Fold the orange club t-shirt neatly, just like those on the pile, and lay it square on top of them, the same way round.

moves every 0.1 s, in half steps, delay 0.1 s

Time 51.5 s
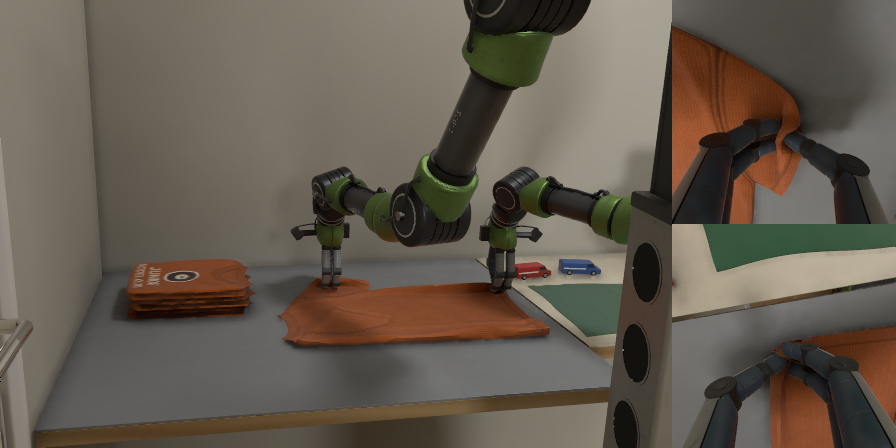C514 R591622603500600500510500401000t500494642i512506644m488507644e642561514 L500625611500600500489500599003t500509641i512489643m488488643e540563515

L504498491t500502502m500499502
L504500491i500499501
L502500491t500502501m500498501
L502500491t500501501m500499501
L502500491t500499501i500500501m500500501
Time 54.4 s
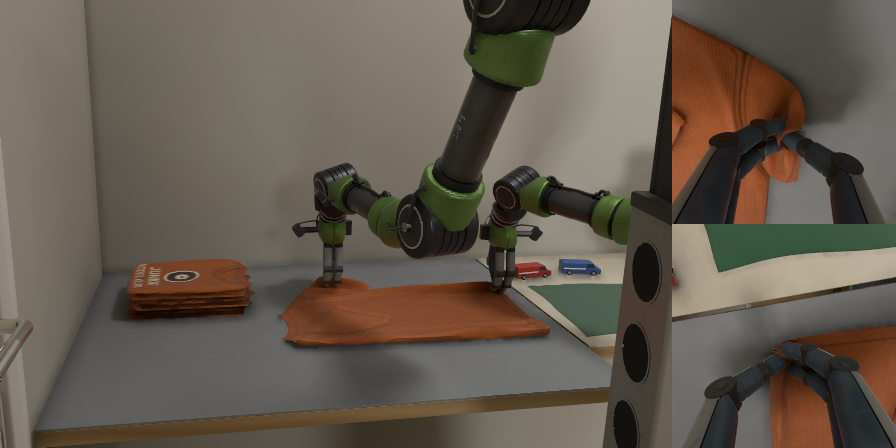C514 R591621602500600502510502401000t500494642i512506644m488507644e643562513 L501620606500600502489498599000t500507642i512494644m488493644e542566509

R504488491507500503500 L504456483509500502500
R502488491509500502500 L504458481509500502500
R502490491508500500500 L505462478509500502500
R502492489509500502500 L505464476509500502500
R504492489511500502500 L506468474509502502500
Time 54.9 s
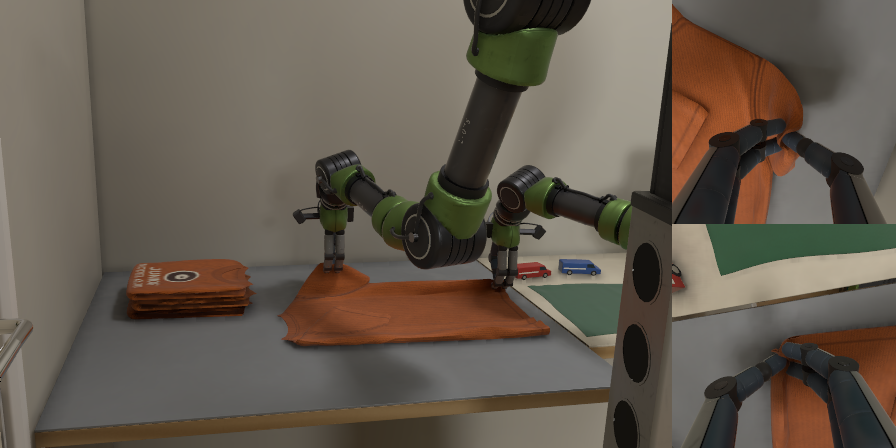C514 R591620601499600507510507401000t500494642i512506644m488507644e644564510 L501612602498600508489492599000t500507642i512494644m488493644e544568505

R504492489511500502500 L506468472511502502500
R505492487513500501500 L507470468512500499500
R503492487513500503500 L506470462512500499500
R505494485515500503500 L508474455514500497500
R503494485515500503500 L509474451514500497500
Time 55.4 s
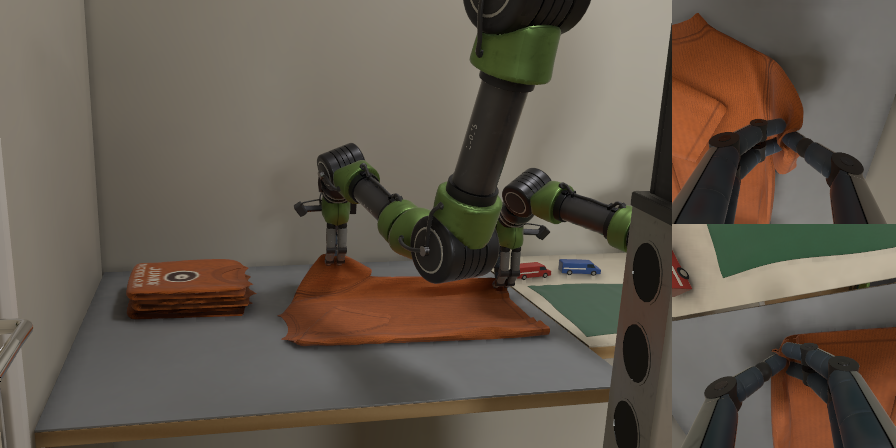C514 R591618599498599515510515402000t500494642i512506644m488507644e647567505 L502606596498599516489484598000t500507642i512494644m488493644e547571497

R505494485517500502500 L509478449516500496500
R505494485517500504500 L508480447516498496500
R504496483517500504500 L508484447516498496500
R502496483515500505500 L508488447516498496500
R502498483515500503500 L509496449516500496500
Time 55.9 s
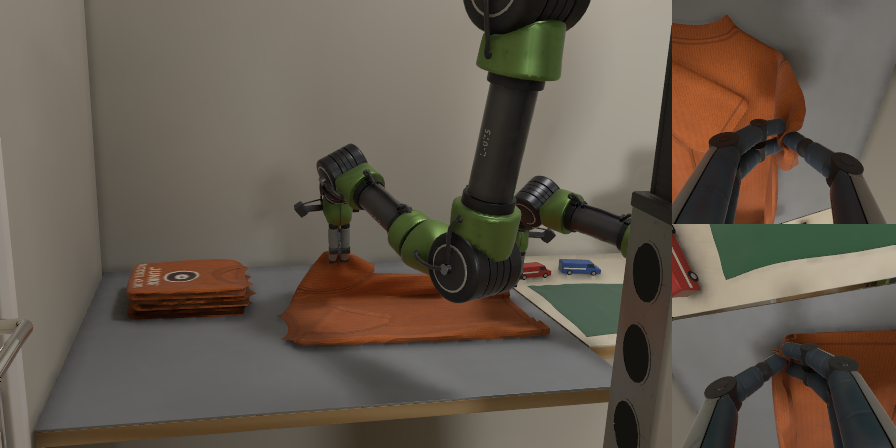C514 R592617596495596527510527404000t500494642i512506644m488507644e651570498 L504602586501596527488473596000t500507642i512494644m488493644e552574485

R504500483515500503500 L509502449518500496500
R504502483517500502500 L509506449518498496500
R506502482517500502500 L511510448518498496500
R504502483517500502500 L509514449518498496500
R504502483515500503500 L509516449518498496500
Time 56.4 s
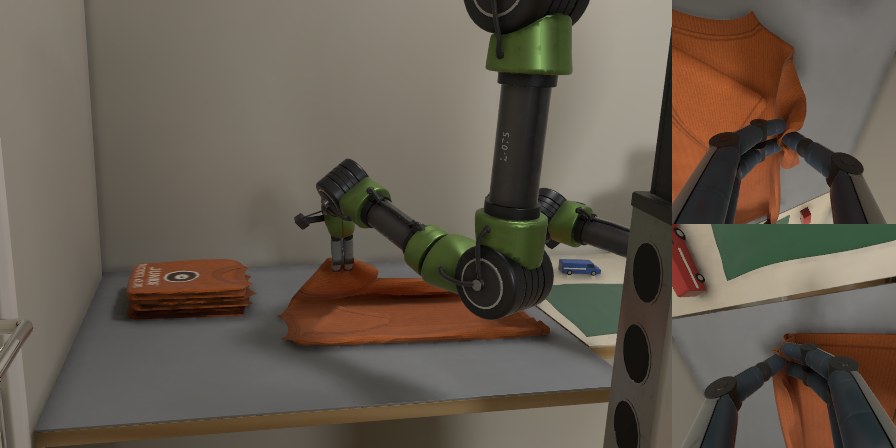C514 R592618593494592539509540409000t500494642i512506644m488507644e655573490 L505603574504592540486461591000t500507642i512494644m488493644e562575471

R504502483515500505500 L507518451516498496500
R504502483515500503500 L508520455516498496500
R502502483515500503500 L507520459514498497500
R503504485513500503500 L506520464514498497500
R503504487513500503500 L507520468512498497500
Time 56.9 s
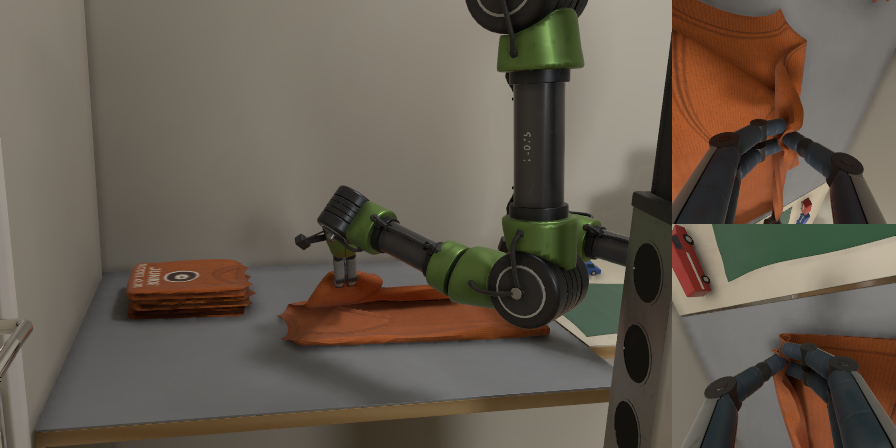C514 R592618590492587549508549413000t500494642i512506644m488507644e659574485 L507608565505586550484451586000t500507642i512494644m488493644e570574464

R504504489513500503500 L505522470512498497500
R504506489511500502500 L504522472512498497500
R504506489511500502500 L504524472510498498500
R502506489511500502500 L505524476510498500500
R502506489511500502500 L505526478508498500500
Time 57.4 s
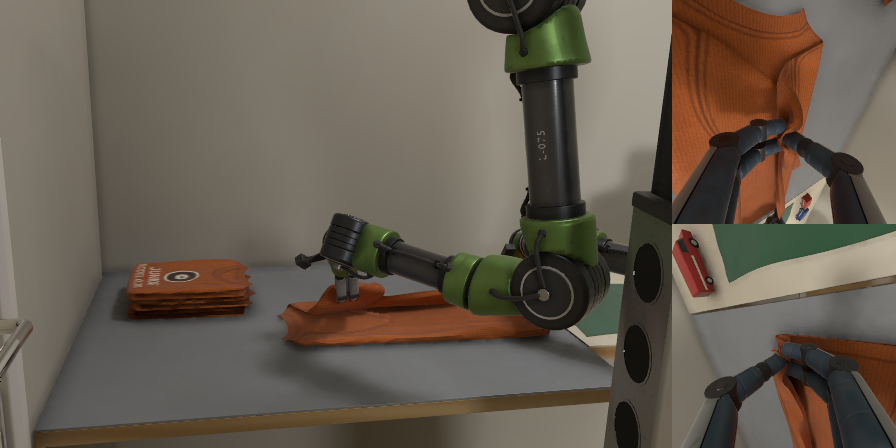C514 R593619588490582556508557418000t500494642i512506644m488507644e661574482 L507613560506582557481445581000t500507642i512494644m488493644e576573461

R502506491509500502500 L504526481508498500500
R503504493509500502500 L503524485506498499500
R503504495 L504520489506500499500
R503502495504500501500 L502516491504500499500
R501502496
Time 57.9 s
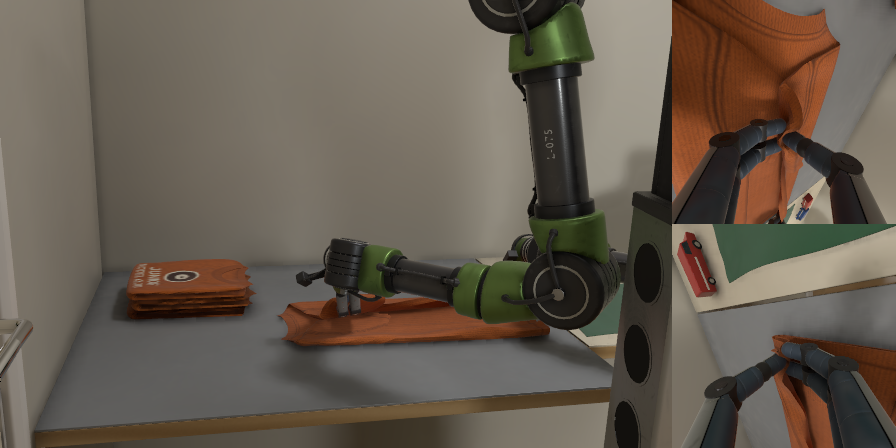C514 R593620587489579560507561421000t500494642i512506644m488507644e663575481 L508617557506579561481441579000t500507642i512494644m488493644e578572461

hold
L502500498
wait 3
R502498498t500513494i500490496m500489496 L502496498t500486493i500510496m500510496
R503496495t500511495i500491496m500490496 L503496495t500488494i500509496m500509496
Rt500507497i500495498m500494497 L503496493t500492497i500505498m500506498
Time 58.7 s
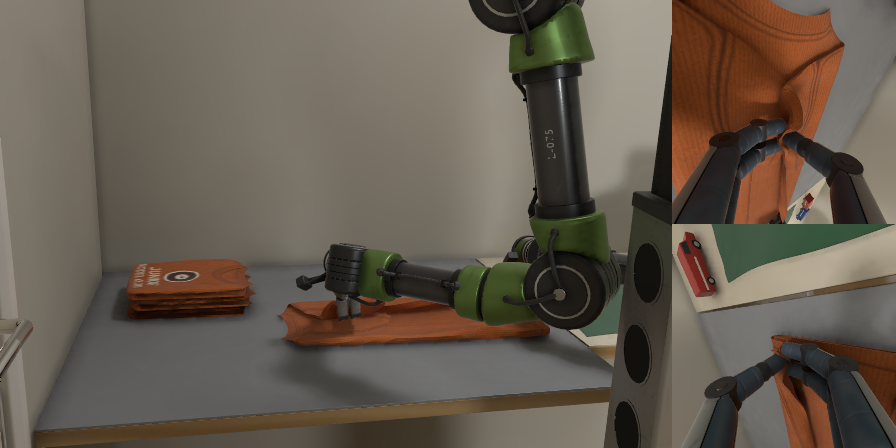C514 R593621587489579560507561421000t500494642i512506644m488507645e663575481 L508618557506579561480441578000t500507642i512494644m488493644e579572461

R503496493t500498501i500503501m500502500 L502496491t500502501i500497501m500498501
R503496493t500491503i500508502m500507502 L502494491t500508503i500492502m500493502
R502494491t500489503i500509502m500508502 L502494491t500511503i500491502m500491502
R502494491t500489502i500509501m500509501 L502494491t500511502i500491502m500490502
R502494491t500494501i500505501m500505501 L502496491t500506501i500495501m500494501
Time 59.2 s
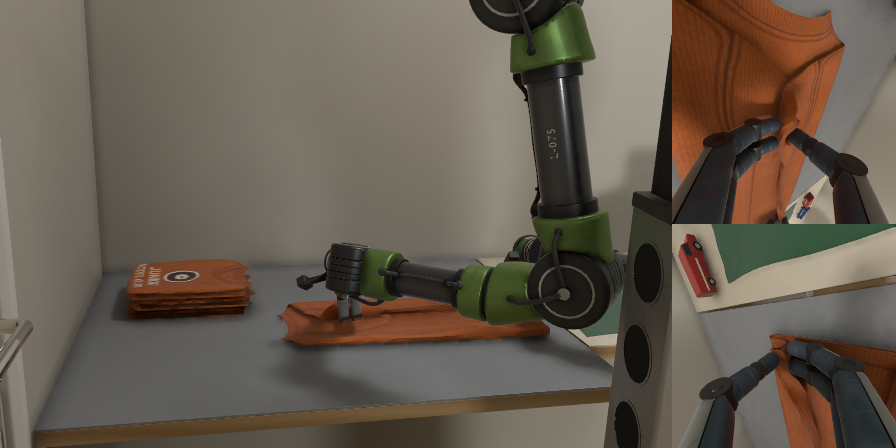C514 R593620586489579560507561421012t500485645i512514646m488514646e663575480 L508618556506579561480441578012t500515645i512486646m488486646e580572460

R504496491t500495500i500506500m500506500 L504496489t500505500i500494500m500494500
R504496489t500496500 L504496489i500496500
R504496489t500495500i500505500m500505500 L503494487t500505500i500494500m500495500
R501494487i500504500m500504500 L503494487i500496500
R501492487t500496500i500504500m500504500 L503494487t500504500i500496500m500496500
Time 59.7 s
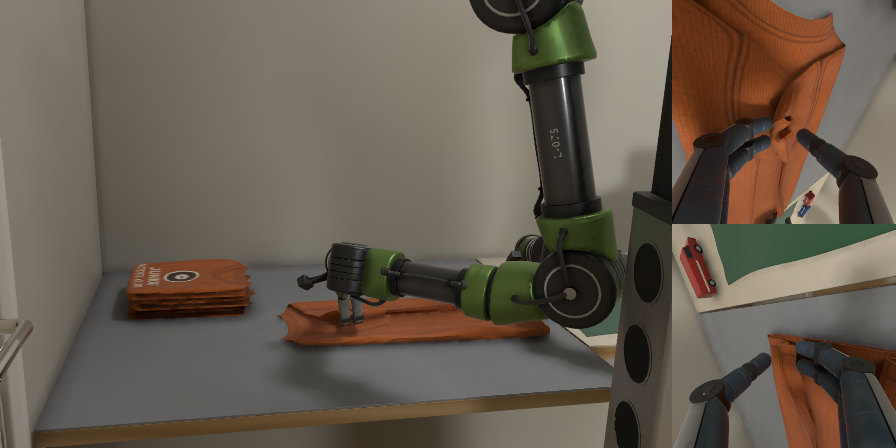C514 R594619584489579560507561421028t500477645i512522647m488522647e665575479 L509617554506579561480441578028t500523646i512478647m488478647e581572460

R503492487i500503500m500503500 L503492487i500497500
R505490485 L503490485
R505488485498500498500t500499500 L504486483498500500500t500501500m500499500
R505482485496500499500i500501500m500501500 L504484483496500499500m500499500
R503478485494500499500 L504480483496502499500
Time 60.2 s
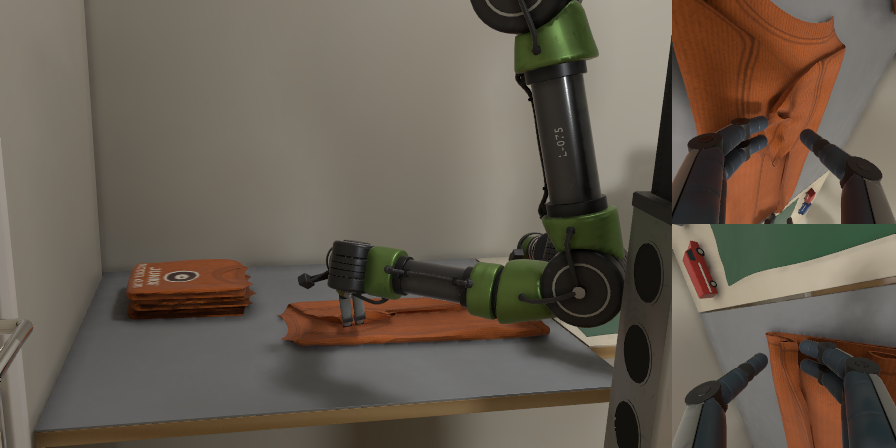C514 R594617581490580560507560421035t500473645i512525647m488525647e666575477 L509615550506580560480442579035t500526646i512474647m488475647e584571460

R503474487491500498500 L503476485494502499500
R502472489489500498500 L501474487494502499500
R503468493487500499500 L501470494491502498500
R501468496487500499500 L502468498489502498500
R502464498485500497500 L502464500487502499500
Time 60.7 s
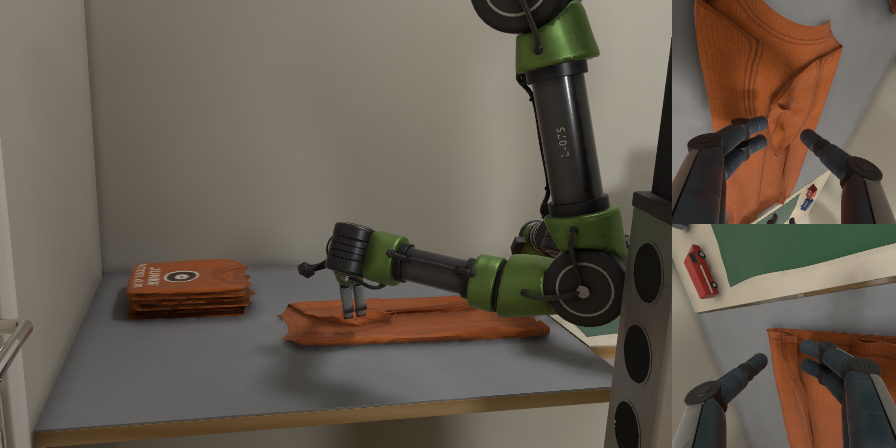C514 R595611579491584553508554416035t500473645i512526647m488526647e666575477 L510610548508583556481446582035t500527646i512474647m488474647e584571460

R500460498483500496500 L500460502488502501500
R500454498481500496500 L501456504486502501500
R500452498479500497500 L499454504484504500500
R500448500476500495500 L499452506482504500500
R502448500476500495500 L498452509482504500500
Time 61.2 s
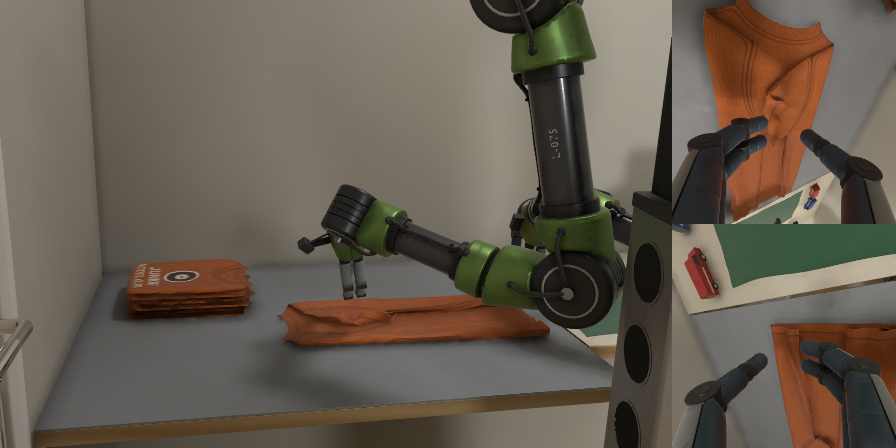C514 R594604579493590542509543410035t500473645i512526647m488526647e663575480 L510602549509588547483455587035t500527646i512474647m488474647e580572461

R502462500 L499464506486502501500
R502478498491498498500
L502492500
hold
hold
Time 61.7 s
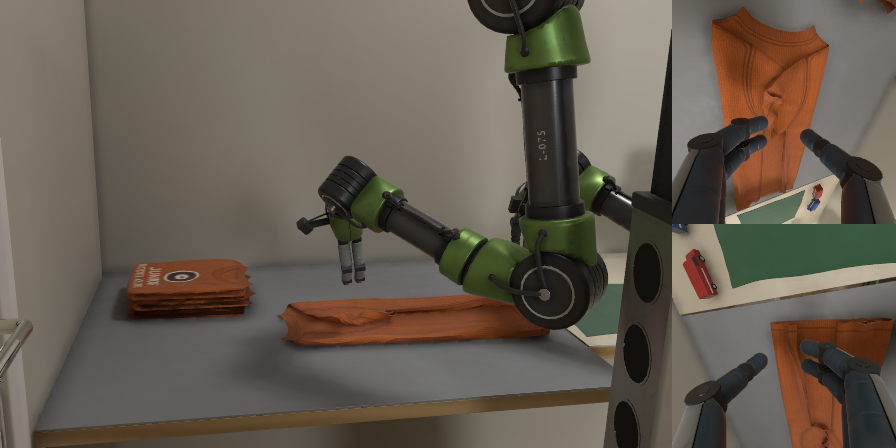C514 R595598578494594534510534406035t500473645i512526647m488526647e659574485 L509596550509591540484462591035t500527646i512474647m488474647e575573463

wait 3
L502500500
hold
R502500498
hold
hold
R499502504494500499500t500501500i500499500m500499500 L501502506494502499500t500499500i500501500m500501500
R498504509487500499500t500503500i500497500m500497500 L501504514486502501500t500497500i500503500m500503500
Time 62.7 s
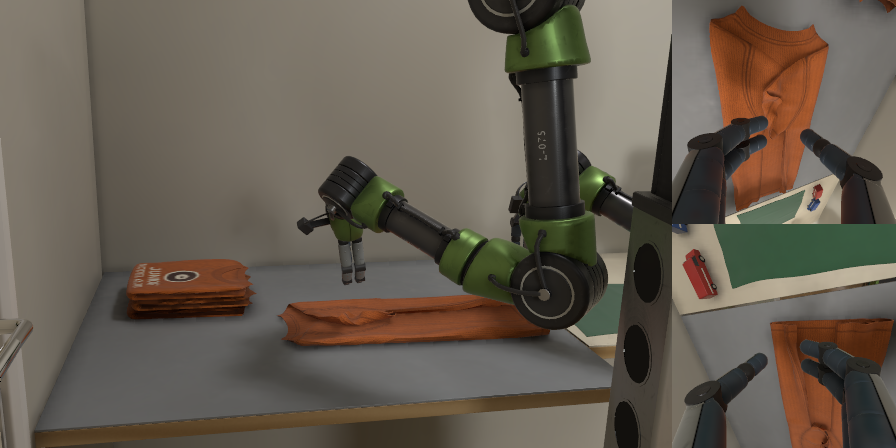C514 R595598578494594533510534406035t500473645i512526647m488526647e659574485 L509597550509591540484462591035t500527646i512474647m488474647e575573463

R496508517481500496500t500504499i500497499m500496499 L502510526478502503500t500496499i500503499m500503499
R493512522474498496500t500503500i500497500m500497500 L502514534470502505500t500497500i500503500m500503500
R490518527470498495500t500503499i500497499m500497499 L502518543466502506500t500496499i500503499m500503499
R490522529466498493500t500509497i500492498m500492498 L502520547462502505500t500490497i500507498m500507498
R490524529466498493500t500504500i500496500m500496500 L502524547462500505500t500497500i500504500m500504500
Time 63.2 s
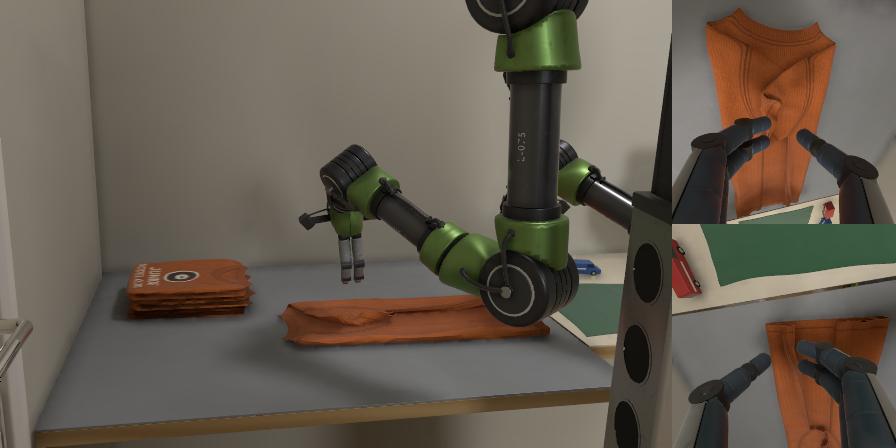C514 R593601583497598517512517402026t500478645i512522646m488521646e653572492 L509600557507597522486479597026t500521645i512479646m488478646e566575467

R492524527468498495500m500497501 L504524544462500505500t500498501i500503501
R493526524472498496500t500500502i500498501m500498501 L505526540466500506500i500502501m500502501
R495526522474498496500t500502500i500498500m500498500 L504526534470500505500t500497499i500502499
R496528517479498497500t500511496i500492497m500492497 L504528526477500505500t500489496i500508498m500508498
R495528513483498498500t500501500i500499500m500499500 L503528522482500504500t500499500i500501500m500501500
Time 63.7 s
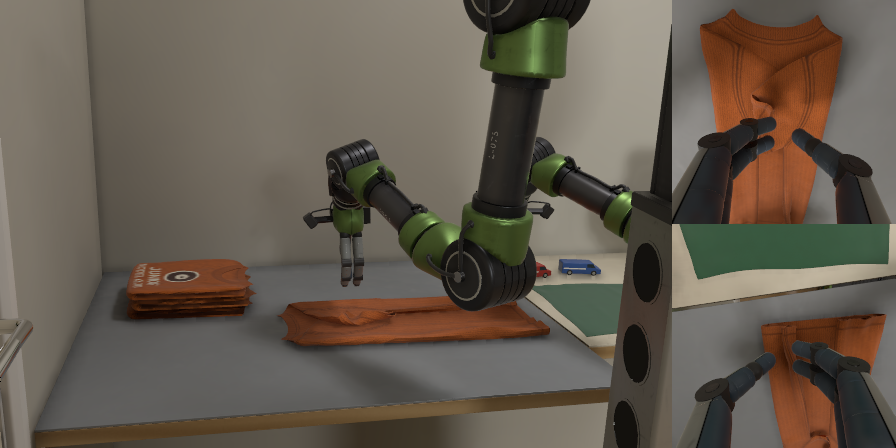C514 R591608588501600493513493401013t500485644i512515645m488515646e645565507 L509607566504600494486506599012t500514644i512485645m488485646e555575482

R497530507489500498500t500506498i500495499m500495499 L503530514488500503500t500496499i500504499m500504499
R499530504494500499500t500496503i500501502m500502502 L502530508t500505502i500497501m500498501
R500532502t500501500i500499500m500499500 L502532502496500501500i500498501
R502532500t500496502i500502501m500502501 L502534500t500504502
R502536500t500498501 L502536500
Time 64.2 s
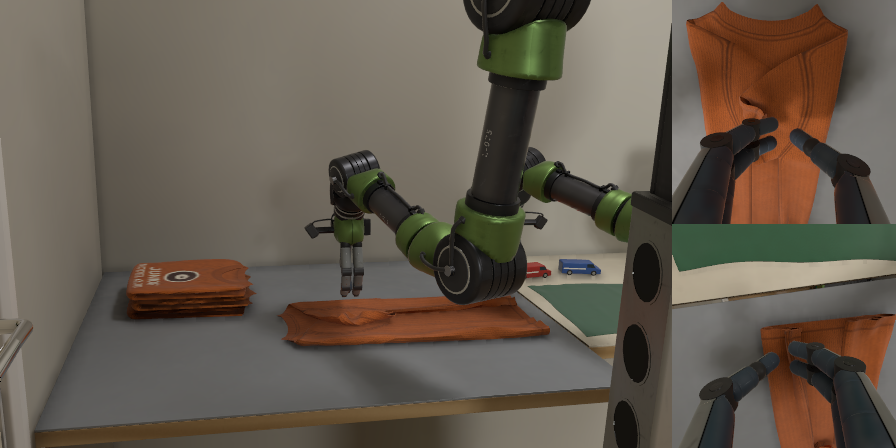C514 R590614590502599488514487402009t500487644i512513646m488513646e643564510 L510613568502599488486512598013t500516645i512485646m488485646e554574484

R502538498 L502536500
R502534498 L502534498
R502530498m500501500 L502530498
R502524498 L502524498
R502520500 L502518498
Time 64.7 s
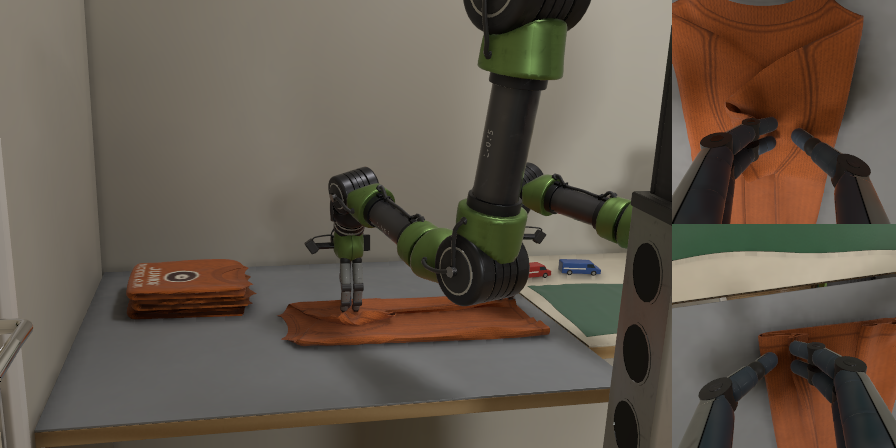C514 R590621589502599488514487402013t500484646i512514646m488514646e643564510 L510621568503599488486512598015t500517646i512485646m488485646e554574483

R502512500 L502510498
hold
Rt500499500
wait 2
Rt500498501
Ri500500501
Rt500497501
hold
Rt500497501
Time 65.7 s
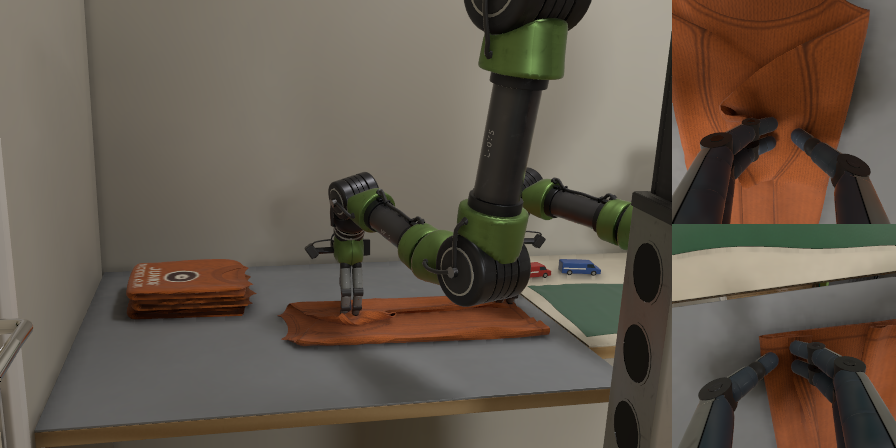C514 R590623590502599488514488402013t500485645i512515647m488515646e643564510 L510623568502599488486512598015t500516645i512485646m488485646e554575483

R503502495t500495501i500502500m500502500 Lt500503500i500498500m500498500
R503502493502500500500i500503500 L503500495502500500500
R504502491t500492501i500505500m500503500 L502500491504500501500t500506500i500496500m500496500
R504502491504500501500i500505499 L502500489t500506500
R504502491504500501500t500491501i500505499m500504500 L504500489504498501500t500508500i500495500m500495500
R504502491t500492501i500502500 L504500491t500508500
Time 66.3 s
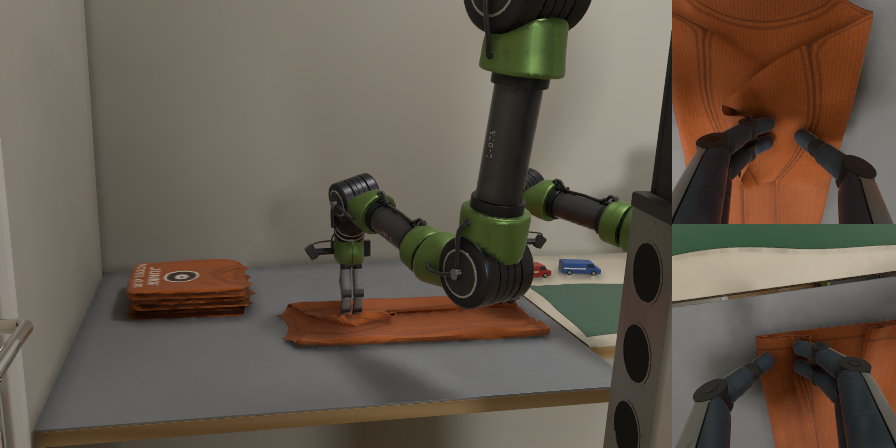C514 R590623589502599490514490401021t500480645i512519646m488518646e644565508 L510623567502600490486510599023t500521645i512481646m488481646e555575481

R504502491502500500500t500491501i500503500m500504500 L504500491504500501500t500509501i500494501m500494501
R504502491502500500500m500503500 L504500491t500508501
R504502491t500492501i500504500m500504500 L504500491t500509501i500494500m500494500
R504502491502500502500 L504500491502500502500m500496500
R504504491t500493500i500504500m500504500 L504500491t500509501i500494500m500495500
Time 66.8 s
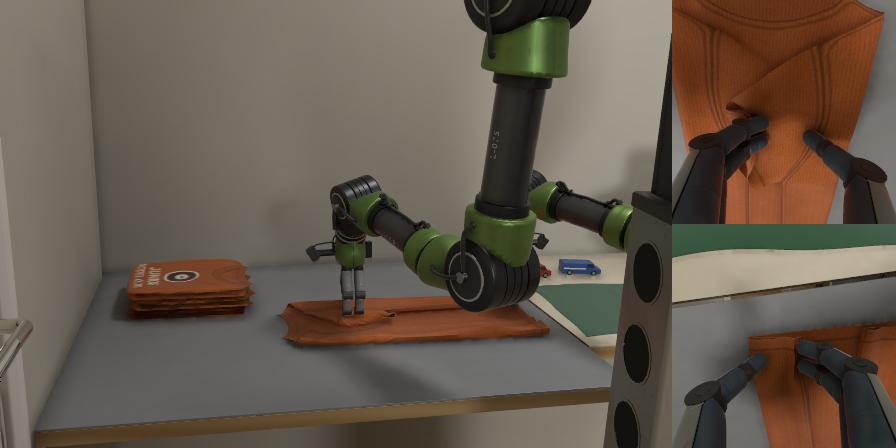C514 R591623587501600492514492401034t500472646i512523646m488523646e645566506 L510623565502600493486507599039t500530645i512474647m488474647e557575479

R504504491502500500500 L504500489i500496500
R504502491t500494500i500504500m500504500 L502500489502500500500t500508500i500495500m500495500
R502502491 L502500489
R504502491500500500500t500494500i500504500m500504500 L502500491t500507500i500495500m500494500
R504502491 L504500491m500496500
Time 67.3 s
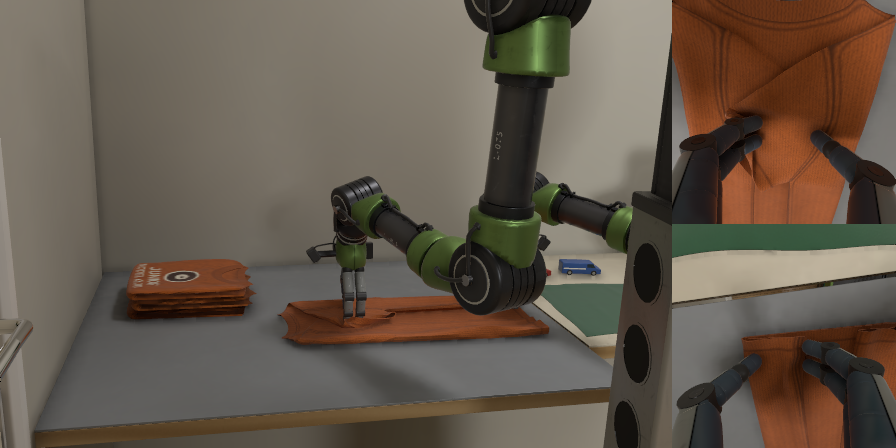C514 R591623586501600494514493401045t500466645i512528646m488528647e646567504 L510623563501600494486506599053t500538645i512468646m488468647e558575477

R504502491t500495500i500504500m500504500 L504500491t500507500i500495500m500495500
R504502491502500500500t500496501 L504500489502500502500t500505500i500496500m500496500
R504502489t500496501i500504500m500504500 L504500489t500506500i500494500m500494500
R504502489 L504500491
R504502491t500496500i500504500m500504500 L504500491t500505500i500494500m500494500
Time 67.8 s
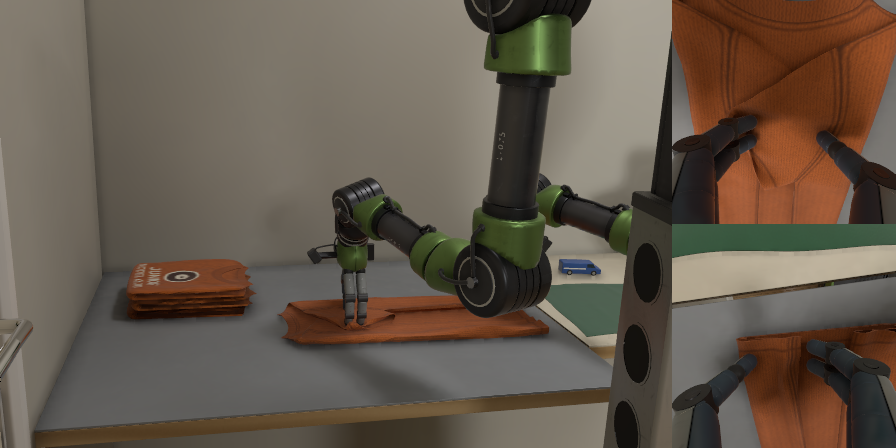C514 R591623584501600495514495401056t500461646i512534646m488533647e647568502 L511623561501600496486504599068t500546645i512461646m488461647e559575474

R504502491 L502500491i500496500m500496500
R504502491500500500500t500496500i500504500m500504500 L502500491t500505500i500495500m500494500
R504502491t500497500 L504500491m500494500
R504502491t500499500 L504500491502500500500t500505500i500495500m500494500
L504500489
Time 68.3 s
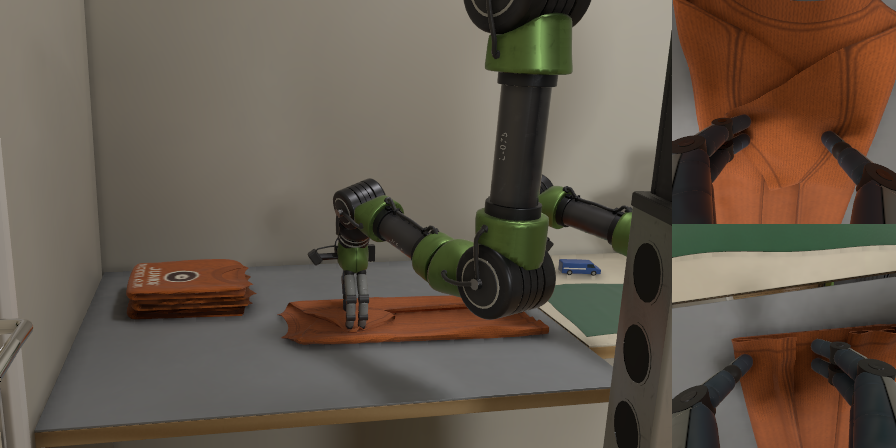C514 R591623583501600496514496401064t500457645i512538646m488537646e648568501 L511623560501600496486504599079t500551645i512456646m488454647e560575473

Rt500502500m500501500 L504500489t500505500i500494500m500496500
Li500496500
Rt500503500 L504500491t500505499i500494500m500495500
Rt500503500 L504498489t500504500i500496500
Rt500503500 L504498489t500505500i500495500m500494500
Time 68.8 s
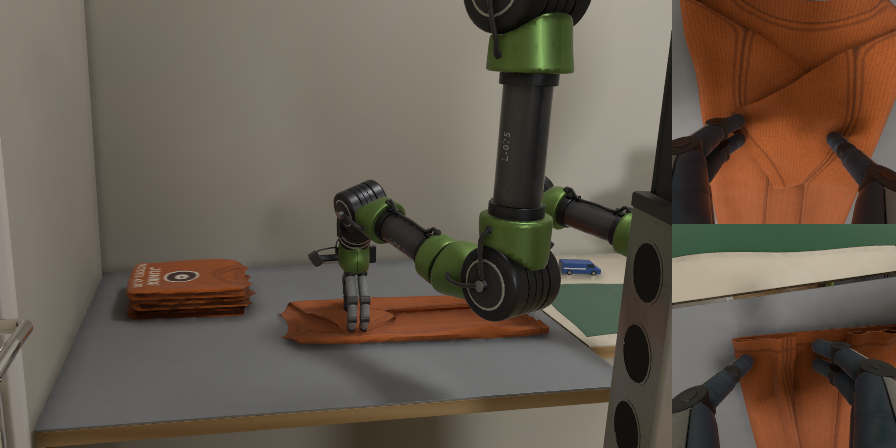C514 R592623583501600496514496401063t500458645i512538646m488538646e648568501 L512623558501600497486504599092t500557645i512448647m488448647e561575471

Rt500503500 L502498489m500496500
L502498491t500505500i500494500m500495500
Rt500503500 L502500491t500503500i500496500
L504500491t500504500i500495500m500495500
Rt500502501 L504500491
